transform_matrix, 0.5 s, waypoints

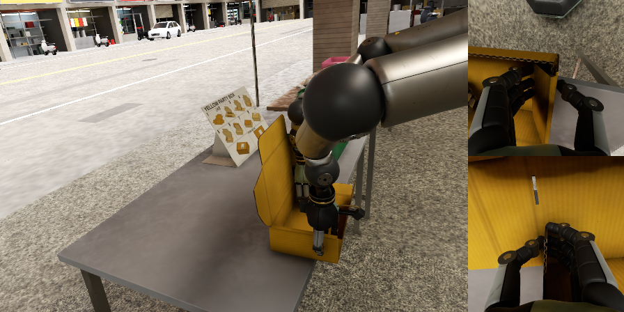R 551 -116 18, -13 0 -99, -1 100 0, 0, tips 0 -8 142, 23 9 145, 0 7 144, -23 4 142. L 460 120 49, 2 -17 -98, -3 98 -18, 35, tips 0 26 145, 23 -28 146, 0 -27 146, -23 -26 147. Base. Camera 298 830 614, 45 -80 -39, -89 -45 -9
right matrix: -0.991 -0.014 -0.130 0.551 -0.014 1.000 -0.001 -0.116 0.130 0.001 -0.991 0.018; gripper: 0.000; thumb: 0.000 -0.008 0.142; index: 0.023 0.009 0.145; middle: 0.000 0.007 0.144; ring: -0.023 0.004 0.142
left matrix: -0.999 -0.026 0.025 0.460 -0.030 0.984 -0.174 0.120 -0.020 -0.175 -0.984 0.049; gripper: 0.035; thumb: 0.000 0.026 0.145; index: 0.023 -0.028 0.146; middle: 0.000 -0.027 0.146; ring: -0.023 -0.026 0.147
base: 0.000 0.000 0.000

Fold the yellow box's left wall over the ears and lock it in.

right matrix: -0.990 -0.011 -0.141 0.548 -0.010 1.000 -0.005 -0.119 0.141 -0.003 -0.990 0.006; thumb: 0.000 0.015 0.128; index: 0.023 -0.005 0.139; middle: 0.000 -0.004 0.140; ring: -0.023 -0.004 0.140
left matrix: -1.000 0.026 0.004 0.439 0.020 0.859 -0.512 0.127 -0.016 -0.512 -0.859 0.075; gripper: 0.042; thumb: 0.000 0.029 0.145; index: 0.023 -0.033 0.146; middle: 0.000 -0.031 0.147; ring: -0.023 -0.028 0.146
